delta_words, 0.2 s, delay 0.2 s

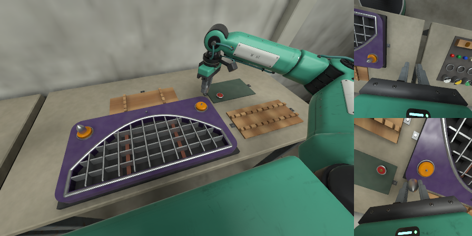R 133 375 490, 0 100 0, -64 0 -77, 27. L -566 237 126, 0 100 0, -95 0 -30, 22. Base. Head -17 50. Camera 1344, 0 77 64, 100 0 0

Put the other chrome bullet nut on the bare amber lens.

R left 46 down 7 near 21 ccw 8 close 10 L right 0 tipaway 0 B500500500
